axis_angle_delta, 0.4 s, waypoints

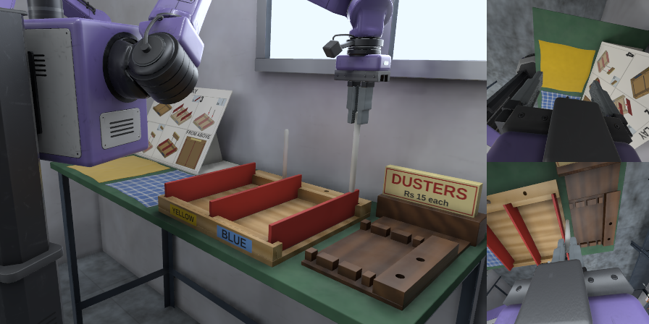R 298 -555 242, -1 0 -100, -37 -93 1, 11. L 541 334 250, 0 0 -100, 92 -40 0, 94. Base. Camera -526 -659 349, 89 38 -25, 40 -92 2

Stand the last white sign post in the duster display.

right position: 13.3 7.3 -1.1; rotation: 1.00 -0.05 -0.04 0.6; gripper: 0.0
left position: 0.0 0.0 0.0
base: 0.0 0.0 0.0
